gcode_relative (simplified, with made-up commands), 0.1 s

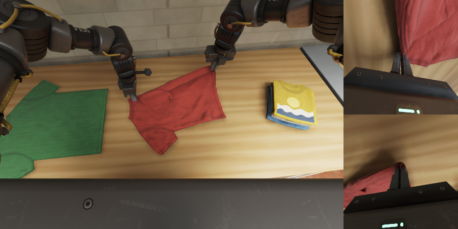R 671 -192 110, 20 2 -98, 10 -99 0, 3. L 561 175 25, -7 -1 -100, -99 -10 7, 5. Base. Head 0 60. Camera 117 0 646, 50 0 -87, 0 -100 0

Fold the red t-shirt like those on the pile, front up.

T1 G91 G1 X0.8 Y0.1 Z0.1 A0.1 B-0.2 C0.0 S3.6
T2 G91 G1 X0.0 Y0.0 Z0.0 A0.0 B0.0 C0.0 S4.2
